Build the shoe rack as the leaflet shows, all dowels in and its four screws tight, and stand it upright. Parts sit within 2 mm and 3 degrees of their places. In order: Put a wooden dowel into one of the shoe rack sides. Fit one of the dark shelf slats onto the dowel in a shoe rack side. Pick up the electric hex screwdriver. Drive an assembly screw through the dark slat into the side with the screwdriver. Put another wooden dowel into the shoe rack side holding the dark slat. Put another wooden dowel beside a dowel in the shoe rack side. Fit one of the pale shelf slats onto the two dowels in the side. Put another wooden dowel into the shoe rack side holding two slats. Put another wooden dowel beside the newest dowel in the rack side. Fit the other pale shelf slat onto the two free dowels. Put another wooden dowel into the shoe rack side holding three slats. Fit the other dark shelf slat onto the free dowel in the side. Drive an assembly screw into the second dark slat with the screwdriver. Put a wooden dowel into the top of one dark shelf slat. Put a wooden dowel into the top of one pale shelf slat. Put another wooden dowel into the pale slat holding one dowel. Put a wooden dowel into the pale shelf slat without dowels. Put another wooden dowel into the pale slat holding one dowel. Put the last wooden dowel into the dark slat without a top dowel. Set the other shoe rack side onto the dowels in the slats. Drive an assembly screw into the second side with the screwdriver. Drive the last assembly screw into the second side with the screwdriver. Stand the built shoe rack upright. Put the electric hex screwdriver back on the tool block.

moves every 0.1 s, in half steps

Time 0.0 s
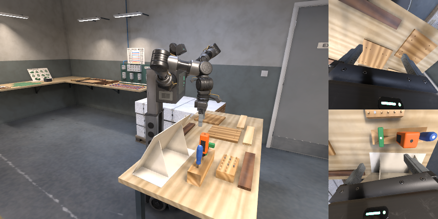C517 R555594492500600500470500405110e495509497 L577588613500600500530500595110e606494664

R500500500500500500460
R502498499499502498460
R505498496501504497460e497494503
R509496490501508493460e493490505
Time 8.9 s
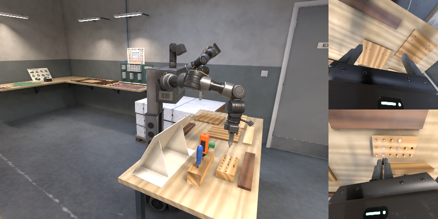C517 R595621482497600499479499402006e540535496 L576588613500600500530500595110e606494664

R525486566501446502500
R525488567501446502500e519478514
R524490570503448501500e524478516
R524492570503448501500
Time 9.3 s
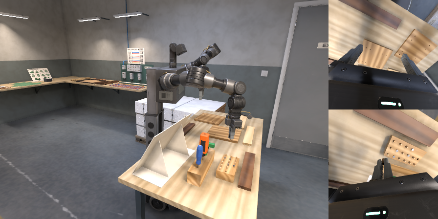C517 R601619495497600499515499401006e544531499 L577588613500600500530500595110e606494664

R525492572503446501500
R523494573500448500500
R524496574500448500500
R522498575501448502500
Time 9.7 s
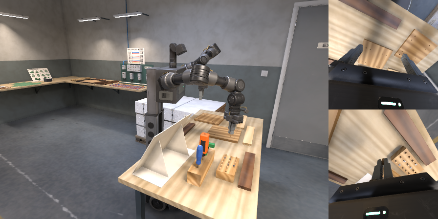C517 R605618508497600498546499411006e550528502 L577588613500600500530500595110e606494664

R522500575503448501500
R523500577503448501500e536486529
R521502578503448501500e537484532
R521502578501446502500
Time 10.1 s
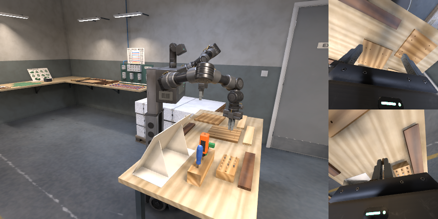C517 R610619525497600498578501437006e557526508 L577588613500600500530500595110e606494664

R518504577500448500500
R519506579502446499500
R518508577503448501500
R518510577503448501500
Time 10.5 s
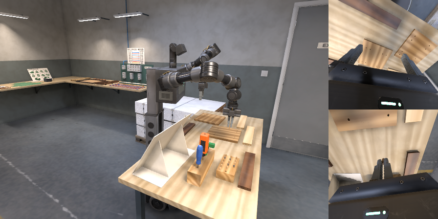C517 R613620538497600498594502466006e565525515 L577588613500600500530500595110e606494664

R517510577500448500500
R514510576500448500500e540496544
R514512576502448499500e539494547
R511514575503448501500
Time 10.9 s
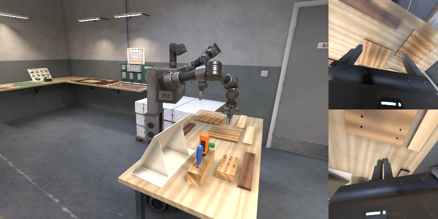C517 R617622555498600497600502506006e573524524 L577588613500600500530500595110e606494664

R511516573503446501500
R510516572502448499500
R510518572502448499500
R509518570500448500500
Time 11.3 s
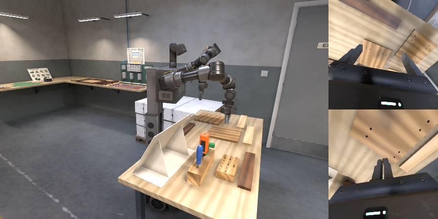C517 R619626570499600498591502541006e580525533 L577588613500600500530500595110e606494664

R507518569500446500500
R506520567502448499500
R503522566503448501500e526504552
R502522562503448501500
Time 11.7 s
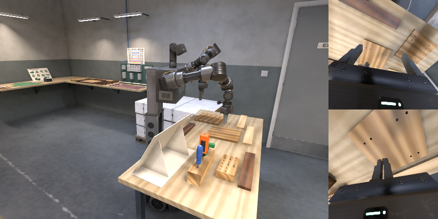C517 R620630583499600498570502571006e586527544 L577588613500600500530500595110e606494664

R501522560502448499500
R498524559502448499500
R497524555500448500500
R495526552500446500500
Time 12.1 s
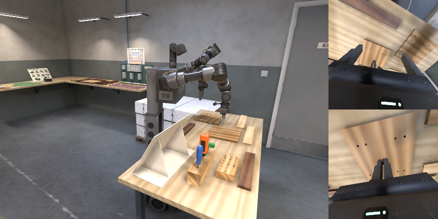C517 R620634593499600498544502590006e591529553 L577588613500600500530500595110e606494664

R494526550502446499500
R492526549502448499500
R490526545502450499500
R490526539502454499500e510510535
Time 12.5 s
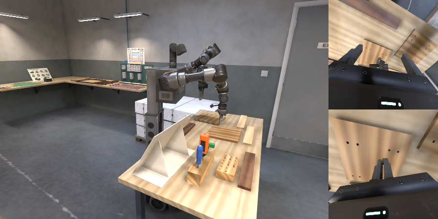C517 R619639603500600499509501600006e594532562 L577588613500600500530500595110e606494664

R491522530502460499500e508508529
R491518525502466499500e505504524
R492514518502474499500
R494510511500482500500
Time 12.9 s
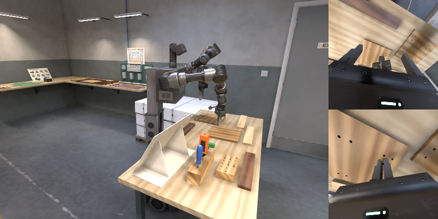C517 R617644608500600500483500598006e595533567 L577588613500600500530500595110e606494664

R498506505500490500500
R500502504500494500500
hold
hold
hold
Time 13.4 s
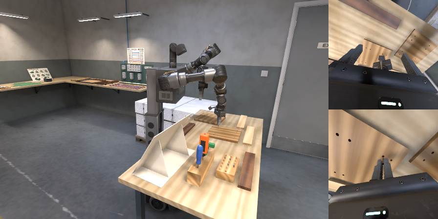C517 R617644609500600500479500598006e595533568 L577588613500600500530500595110e606494664

R498506501
R498512501
R499514498
R499512498500498500500e502520495
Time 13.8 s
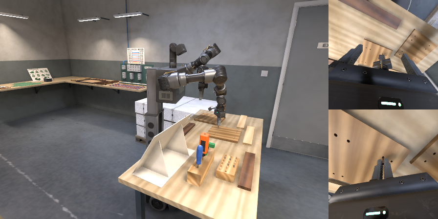C517 R617646609500600500479500598006e595535568 L577588613500600500530500595110e606494664

R500516500e503526490
R500518500e503526490
R501514497e502522495
R500510500e501510497
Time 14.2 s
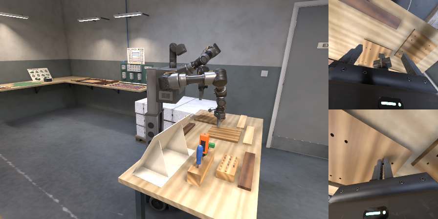C517 R617649609500600500478500598006e596540566 L577588613500600500530500595110e606494664

R500506500e501506502
R500506500
R500506500
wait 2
R500510500
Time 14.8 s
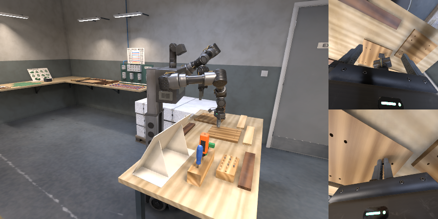C517 R616650609500600500478500598006e596540566 L576588613500600500530500595110e606494664

R500518500
R500522500
R500524500
hold
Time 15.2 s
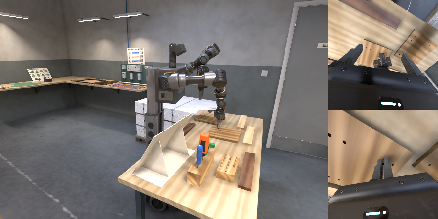C517 R616651609501600500478500598006e596542567 L576588613500600500530500595110e606494664

hold
hold
R500510500
R500506500501500502511
R500504500
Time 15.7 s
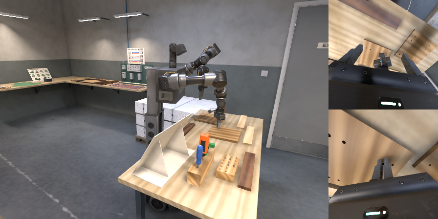C517 R617651609500600500478500598006e596542567 L576588613500600500530500595110e606494664

hold
hold
R500498500
R500490500
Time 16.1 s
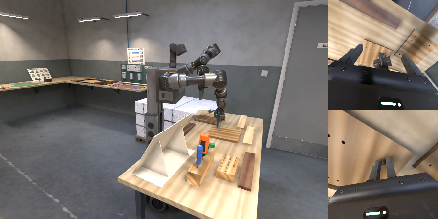C517 R617652609500600500478500598017e596542567 L577588613500600500530500595110e606494664

R499482498
R498466496500502500500
R495452487500506500500
R486450465500518500500
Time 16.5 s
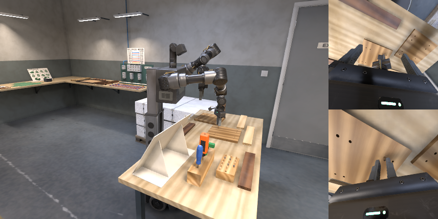C517 R616644607500600500481500598017e595537564 L577588613500600500530500595110e606494664

R474460437500532500500
R468466416500542500500
R464466407500546500500e463468409
R461462399500550500500e454466404
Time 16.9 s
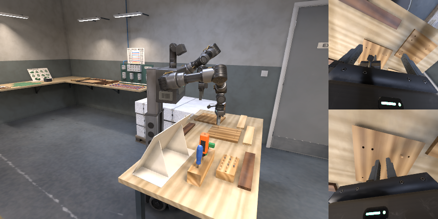C517 R611638593501600500505500600017e590531549 L577588613500600500530500595110e606494664

R460460397499552503500e447468403
R459460396499552503500e439468404
R459462394501552502500e430468408
R459460394500552500500e422468409
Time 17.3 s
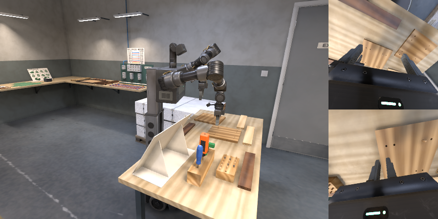C517 R602630573500600500540500592017e577525529 L577588613500600500530500595110e606494664

R459460396500554500500e416488407
R459460396498554501500e413502408
R459462396498552501500e407500415
R459460396500552500500e401488428
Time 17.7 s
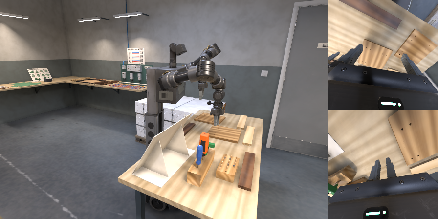C517 R593621549501600500574499567017e559523511 L577588613500600500530500595110e606494664

R459460396500552500500
R462462401499550503500
R465466409499546503500
R469470420498540501500
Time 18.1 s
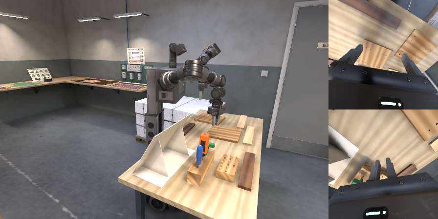C517 R585614530500600500592500539017e540521500 L577588613500600500530500595110e606494664

R475474433500534500500
R481480449500524500500
R487486464498518501500
R494492479498510501500
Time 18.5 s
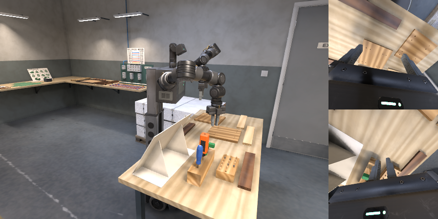C517 R582610520500600500597500523017e530522496 L576588613500600500530500595110e606494664

R495496489498506501500
R498498496
R499498498500502500500
hold
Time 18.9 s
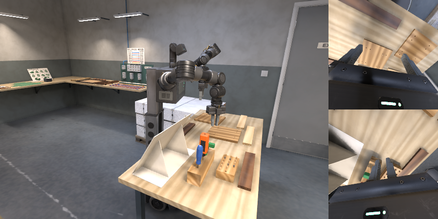C517 R581610519500600500598500521017e529522495 L577588613500600500530500595110e606494664

hold
hold
R501498502e502488504 L500496500
R501488502e502480504 L500488500e500488500
R501472502e501470502 L500472500e500474500
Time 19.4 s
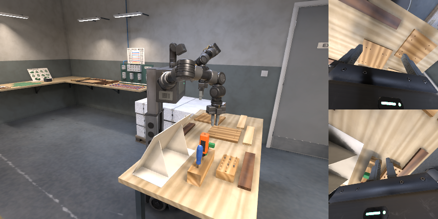C517 R582609519500600500598500521017e529520496 L577587613500600500530500595110e605493664

R498458501e500462500 L501458502e501460502
R498446501e498452501 L498446501e499450503
R498444501e498450501 L498444501e497448503
R500448500e500452500 L500450500e499450503
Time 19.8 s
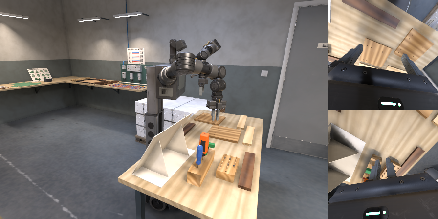C517 R581601519500600500598500521017e528511496 L577579613500600500530500595110e605484664

R500452500e500454500 L500452500e500452500
R502454499e502452499 L500454500e500454500
R500456500e503454501 L500456500e500456500
R501458502e502456499 L501458502e500458500
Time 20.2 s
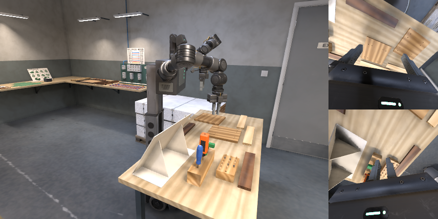C517 R581590519500600500598500521017e528502496 L577568613500600500530500595110e605475664

R499456503e500456500 L501456502e500456500
R500454500e500456500 L500454500e500454500
R500452500e500454500 L500454500e500454500
R500456500e502456499 L498456501e501456497
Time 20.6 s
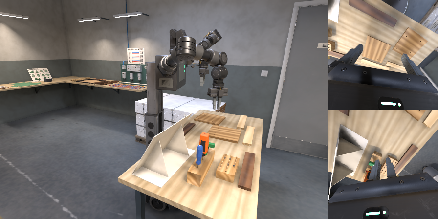C517 R581581519500600500598500521017e528493496 L577559613500600500530500595110e605466665

R498466501e504460498 L498466501e504462494
R500480500e504474498 L500480500e502474495
hold
hold
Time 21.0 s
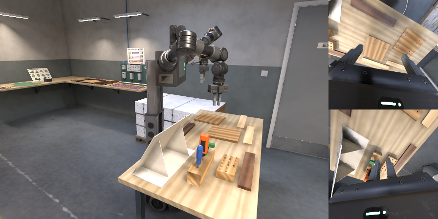C517 R581576519500600500598500521017e529487496 L577555613500600500530500595110e606460664

hold
hold
hold
hold
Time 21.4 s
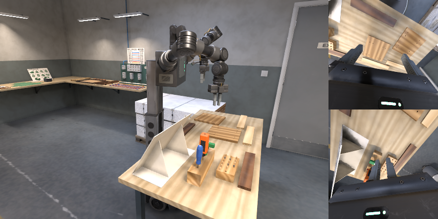C517 R581576519500600500598500521017e529487496 L577555613500600500530500595110e606460664

B494500504
B484500512
B472499520
R492494507 B461499528
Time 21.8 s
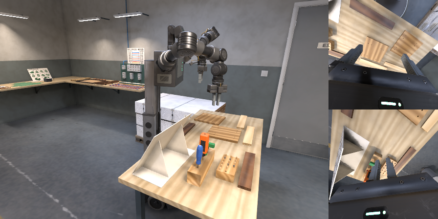C517 R580577524500600500597500525017e528487498 L571555618499600500526500597110e599460669

L489496509 B452499533
B444498539
B438497545
L498498501 B435497547
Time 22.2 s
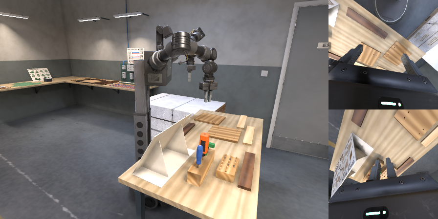C517 R572576539500600500594500535017e523487508 L553555631500600500516500599110e574460685

B433497547
B434497546
B436497545
R500500500 B441498541
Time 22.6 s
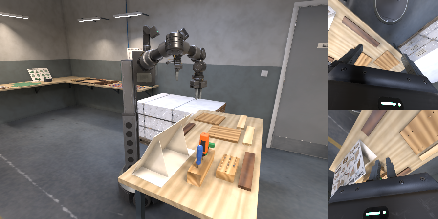C517 R557576558500600500587500550017e515487518 L524554646500600500500500600110e541460701

B447498537
B457499531
B466499524
B477499516
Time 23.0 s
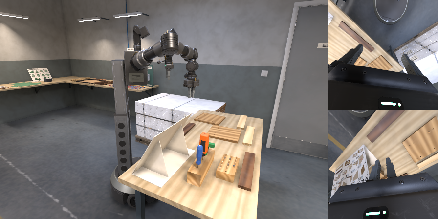C517 R548576567501600500582500557017e509487524 L507554652500600500492500600110e517460709

R505502496 L506502498 B488500508
hold
hold
R504502500
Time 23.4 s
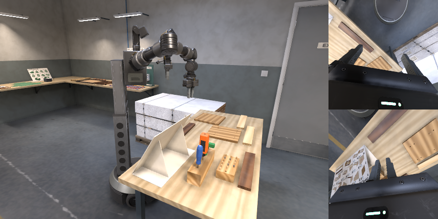C517 R547576566500600500582500557017e507487525 L506555652500600500491500600110e513460710

hold
hold
hold
hold
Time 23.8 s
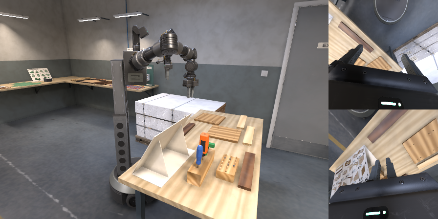C517 R547576567500600500582500557017e507487525 L506554652500600500491500600110e513460710

hold
R502504504502502499540
R499510509504506500540
R498518516507512501540
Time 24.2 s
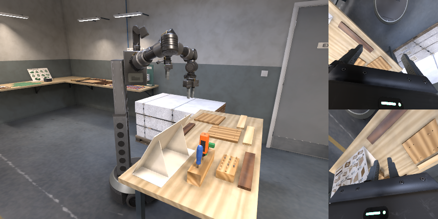C517 R547577568500600501583499556024e508488525 L506555652500600500491500600110e513460710

R499526524509518501540
R499540535513526501539
R500550541518532501500
R500560548522538502500e504562483
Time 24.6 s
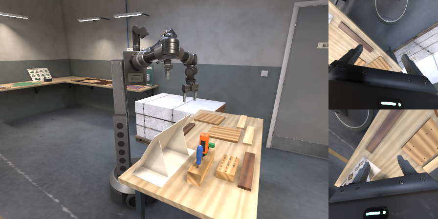C517 R547586575500599512592495538078e509494524 L506555652500600500491500600110e513460710

R500564554526542500500
R499568556527544502500
R501570560527546502500
R502572562527548502500
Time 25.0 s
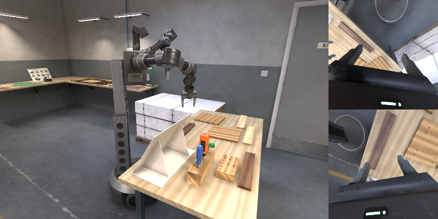C517 R547598585504596526599493512078e511506522 L506555652500600500491500600110e513460710

R502572562528548499500
R503570559528546499500
R502568558528546499500
R503560550524542501500e504554505
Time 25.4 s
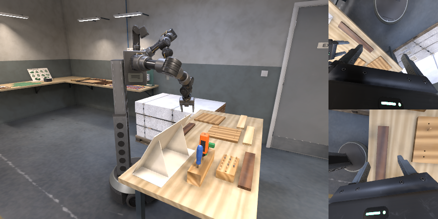C517 R548612597514590540597494478078e511519522 L506555652500600500491500600110e513460710

R501554545522536502500
R503544538517530499500
R501534530514524498500
R501522519510516498500
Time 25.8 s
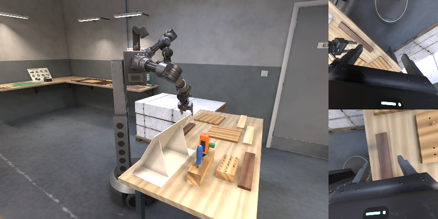C517 R548621605523585547590499457078e512528523 L506555652500600500491500600110e513460710

R501516513506510500500
R500508506504506500500
hold
hold
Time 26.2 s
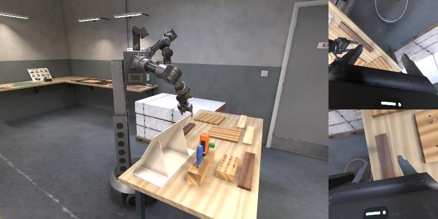C517 R549623606526584549588500453078e511531523 L506555652500600500491500600110e513460710

hold
R501506502
R498516501
R498534501
R498550501
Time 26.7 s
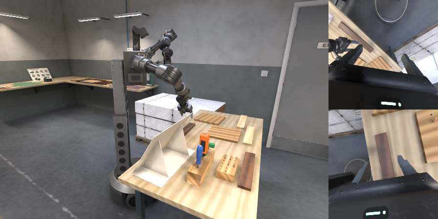C517 R548627606526584549588500453078e512533524 L506555652500600500491500600110e513460710

R498566501e510536520
R497576499
R497578499497500499500
R498574501
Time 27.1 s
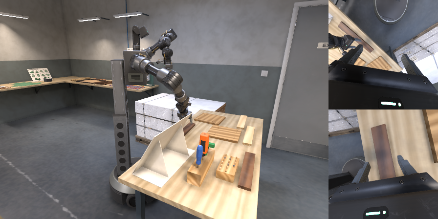C517 R548641606526584548588500453078e513541528 L506555652500600500491500600110e513460710

R498566501
R499558498
R500544500
R500528500
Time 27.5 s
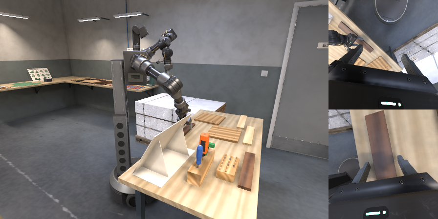C517 R548653606526584548588500453078e514549532 L506555652500600500491500600110e513460710

R500518500
R500512500
hold
hold
